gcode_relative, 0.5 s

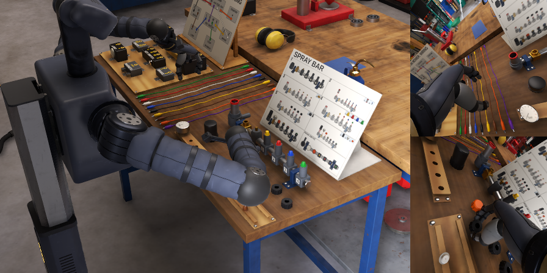R 493 -56 877, -1 0 -100, 70 71 0, 28, tips 15 24 124, 23 67 126, 7 66 125, -9 40 64, -21 39 57. L 496 327 1062, 0 0 -100, -98 -18 0, 60, tips 15 -9 124, 24 -84 125, 6 -85 126, -10 -40 66, -21 -39 60. Base. Camera -232 -1348 1985, 35 76 -55, 89 -45 -5

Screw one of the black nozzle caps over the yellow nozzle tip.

T1 G91 G1 X1.2 Y-0.1 Z9.9 A0.0 B0.0 C4.0 S13.5
T1 M100 (middle) 0.0 -1.2 -0.3
T1 M100 (ring) -0.9 0.9 -3.2
T1 M100 (little) -0.4 1.1 -2.1
T2 G91 G1 X0.0 Y0.0 Z0.0 A0.0 B0.0 C0.0 S60.1
